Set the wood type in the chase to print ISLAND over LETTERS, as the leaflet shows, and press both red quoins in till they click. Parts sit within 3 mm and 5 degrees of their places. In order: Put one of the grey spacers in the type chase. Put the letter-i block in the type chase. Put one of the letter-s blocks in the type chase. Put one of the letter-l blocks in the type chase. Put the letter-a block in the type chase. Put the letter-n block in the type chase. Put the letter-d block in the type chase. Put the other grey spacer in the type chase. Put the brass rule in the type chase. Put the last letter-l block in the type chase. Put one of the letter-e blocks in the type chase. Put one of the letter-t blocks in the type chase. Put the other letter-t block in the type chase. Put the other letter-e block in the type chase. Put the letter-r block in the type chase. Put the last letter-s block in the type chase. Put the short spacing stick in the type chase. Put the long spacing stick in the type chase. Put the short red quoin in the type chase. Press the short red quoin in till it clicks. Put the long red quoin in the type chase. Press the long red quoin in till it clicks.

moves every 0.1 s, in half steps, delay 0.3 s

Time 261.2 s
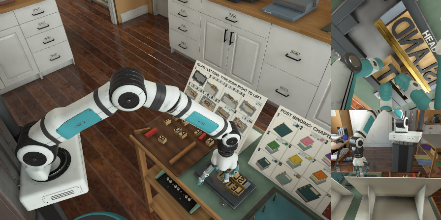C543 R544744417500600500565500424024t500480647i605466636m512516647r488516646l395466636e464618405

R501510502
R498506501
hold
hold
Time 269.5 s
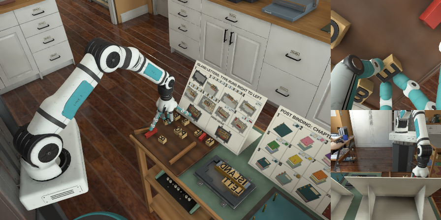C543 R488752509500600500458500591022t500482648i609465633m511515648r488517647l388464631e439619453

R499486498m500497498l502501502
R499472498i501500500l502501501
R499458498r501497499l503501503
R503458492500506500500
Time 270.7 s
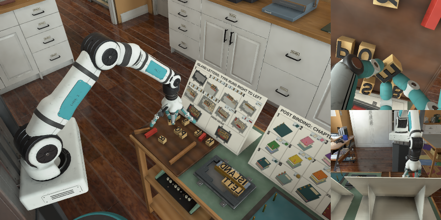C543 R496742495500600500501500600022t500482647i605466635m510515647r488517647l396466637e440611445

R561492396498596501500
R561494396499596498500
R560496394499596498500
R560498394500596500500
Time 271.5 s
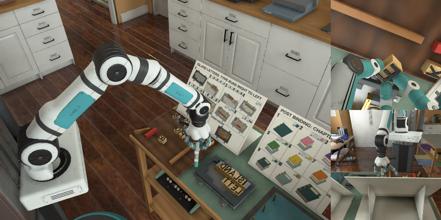C543 R521740452500600501598500517022t500482647i604466636m510515647r488517647l396466637e453608422

R547504420500574500500
R535506441499556498500
R521510460499538498500
R511508475499522498500
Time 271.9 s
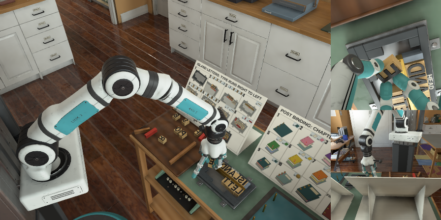C543 R536741428499600501582501443022t500482647i604466636m510515647r488517647l396466637e459612412

hold
R499498498
hold
hold
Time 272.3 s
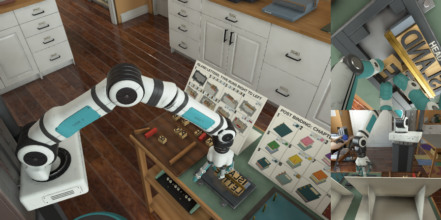C543 R541743420500600500565500424022t500482647i604466636m510515647r488517647l396466637e463616407

hold
hold
R498498501
hold
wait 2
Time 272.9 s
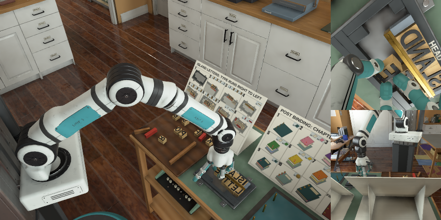C543 R541743420500600500565500424022t500482647i604466636m510515647r488517647l396466637e463616407

R497514497500510500500
R494528496500518500500
R497530499500512500500
R500522500500504500500
R501514502
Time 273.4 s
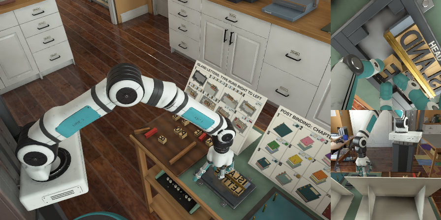C543 R541744421500600500565500424022t500482647i604466636m510515647r488517647l396466637e463616407

R500510500
hold
hold
hold
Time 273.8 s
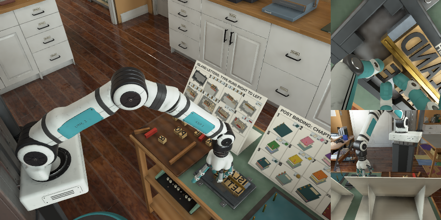C543 R541750421500600500559500419022t500482647i604466636m510515647r488517647l396466637e465620408

Rt500502499m500498499r500497499l496499497
Rt500501500m500499500r500499500l499500499
Rt500499500m500501500r500501500l501500500
Rl501500501
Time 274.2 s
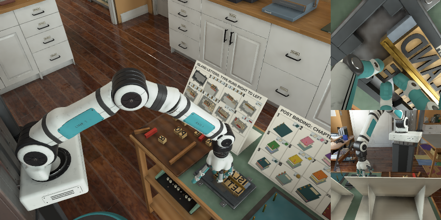C543 R541751421500600500559500419022t500482647i604466636m510515647r488517647l396466637e465620408

Rm501501500r499501500
Rt500499500m501501500r499501500
Rt500497500m502502500r498503500l501500501
Rt500496500m503503500r497503500
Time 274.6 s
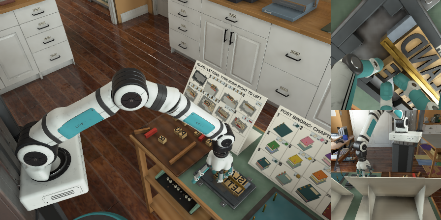C543 R541751421500600500559500419024t500481647i604466636m511516647r488517647l396466637e465620408

Ri504499497r498501500l496499497
Ri505498496l494498495
R498498501497498499500r500499500
R499496503487492491500i503499498m501502500
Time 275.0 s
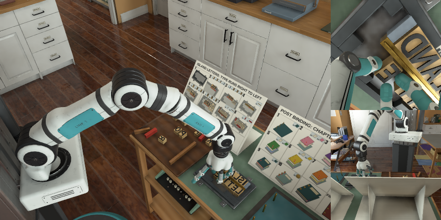C543 R541751421500600500559500419029t500478647i604466636m512518647r486520647l396466637e465620408

R499492503476484480500m501501500
R497490503471488474500i502500499l498500498
R497492503471496476500i502500499l498499498
R507496497479498483500i502500499l497499497
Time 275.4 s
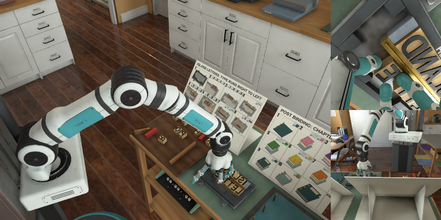C543 R541751421503600496561495421032t500476647i609464632m514519647r486519647l391464632e464620409

R517498488490500492500
R517498484m499500500
R512498483l497499497
R507498486
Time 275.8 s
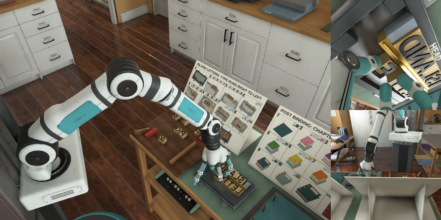C543 R542749421519595477562470428032t500476647i612464630m514520647r486519647l390464632e461616415

R505500491
R502500495l497499497
Rm501500500
Rt500500499m501501500
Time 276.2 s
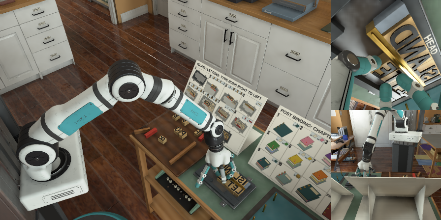C543 R545749418520595476562469428031t500476647i612464630m514519647r486519647l390464631e462618414

hold
R499498498
Rm501501501
R497496499t500498501m503503501r499502500
R496496502
R495486504t500498500m501502500
R494472505
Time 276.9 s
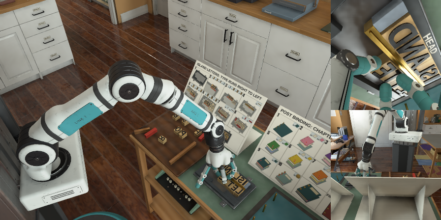C543 R545749417520595476562469428032t500476646i612464630m514519646r486519647l389464631e462618414

R488468508501496502500
R480474513500488504500
R467482528499476507500
R450486545499464512500
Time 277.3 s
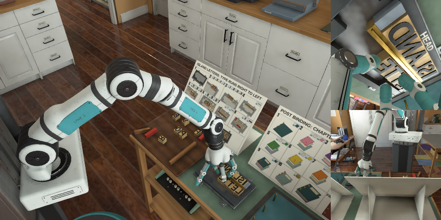C543 R544745419520595476562469428036t500474647i612464630m515521647r485521647l389464631e461616414

R430488560499450518500
R412490577499436522500
R402494588499428522500
R399496592501426522500
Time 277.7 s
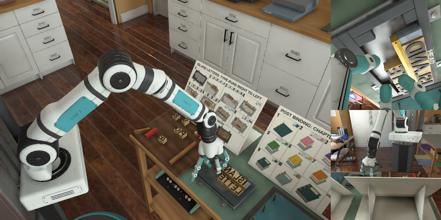C543 R535742427518596479578473444036t500474646i612464630m515521647r485521647l389464631e456610416

R398500590503426521500
R400502589505424520500i500499499
R400502589506424519500
R398504590506424517500
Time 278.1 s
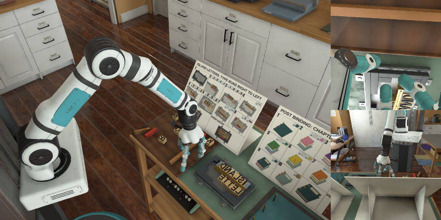C543 R517741444513598486598485487036t500474647i612464630m515521647r485521647l389464631e448603423

R407508581507430515500
R423510568508442512500i501500500
R442512550508456507500
R460514533507470506500
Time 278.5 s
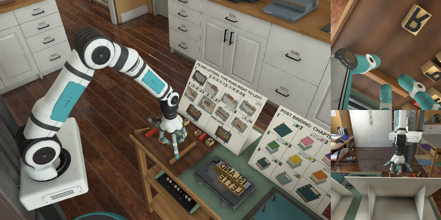C543 R495742464505600494591498542036t500474646i612463629m515521647r485521647l389464631e439600431

R478512519504482505500
R490504507
hold
hold
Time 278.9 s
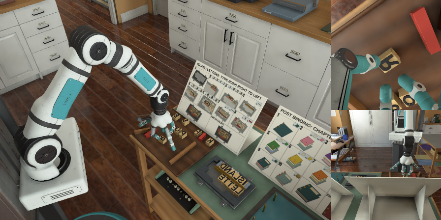C543 R481745477500600499569500572036t500474646i613463629m515521647r485521647l389464631e436600437

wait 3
R501498497
hold
hold
R498498496
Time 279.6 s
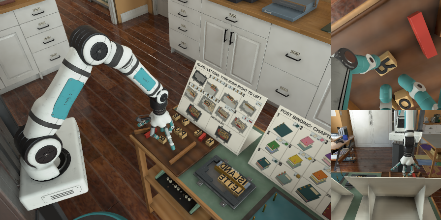C543 R480746477500600500568500573036t500474646i613463629m515521647r485521647l389464631e436600437

hold
R499500498
R502510499500498500500
R503522501
R503526501
R500522500
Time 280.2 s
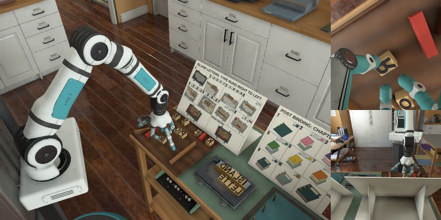C543 R481746477500600500568500573036t500474646i613463629m515521647r485521647l389464631e436601437

R498516496
R499510498501498497500
hold
R497500497500500500500
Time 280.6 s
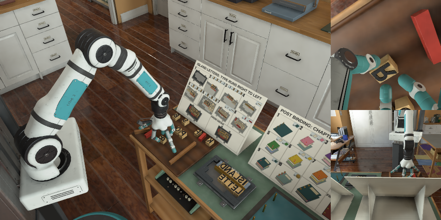C543 R481752478499600500568501574036t500474646i613463629m515521647r485521647l389464631e438604439

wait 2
Rt500501500m499498500r502498500
Rt500505500m497496500r503495500
Rm497496500r503495500
Rt500505500m497496500r504495499
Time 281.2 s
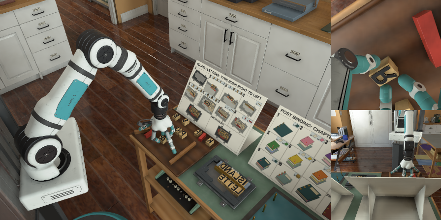C543 R481753478500600500567500574036t500474646i613463629m515521647r485521647l389464631e439605440

Rt500505500m497496500r504495499
Rt500499500m498497500r501499500
R499498498t500503498i499501501m499498498r501497498l500500499
Ri497501502l501500501
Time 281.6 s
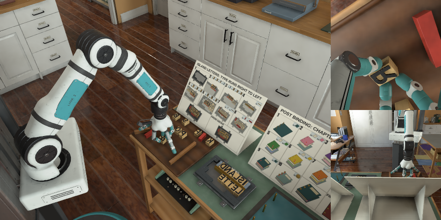C543 R481753478500600500567500574027t500478647i613463629m513518647r488517647l389464631e439605440

R499496498t500506498i497501503m499498499r502496499l501501501
R499490498t500505498i495501504r501497499
R499480498t500504499i495502504l501500500
R499466498i497501502m499496499l502500501
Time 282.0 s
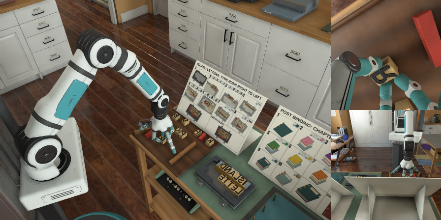C543 R481753478500600500567500574025t500478647i611464631m512517646r489516647l391464632e439605440

R500456496i498501501r501496499l504501503
R508462488500494500500
R519474478500484500500
R537482466500472500500
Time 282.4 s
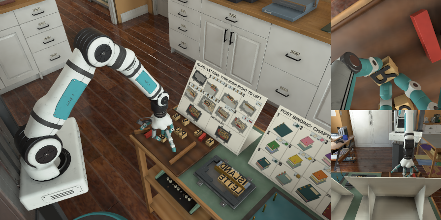C543 R481749478500600500567500574025t500479647i606466635m511517647r489516647l392465633e437603439

R552486450500462500500
R567488435500450500500
R579488423500440500500
R585490416500434500500
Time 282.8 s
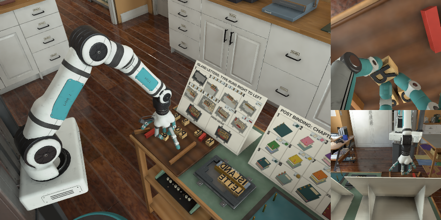C543 R486743474500600500558500582025t500478648i605466635m512516647r489516648l395466636e437599434

R587492415500434500500
R586496418499434498500
R586498418499434498500t500505498i500500501m500497499r500496498
R586500418499434498500
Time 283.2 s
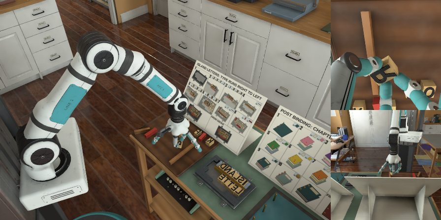C543 R502741458499600500518500598025t500478648i605466635m512516647r489516648l395466636e444601425

R584502418499436498500
R571504429499444498500
R558506443499454498500i501499499r501497499
R541510460499468498500
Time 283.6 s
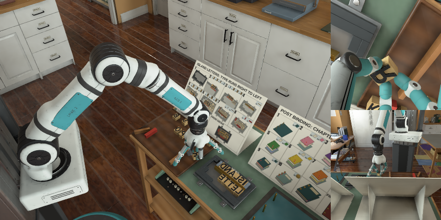C543 R522740440500600500469500595025t500478648i606466635m512516647r488516647l395466636e453606416

R523512474500480500500
R509506487500490500500
R503500497
hold
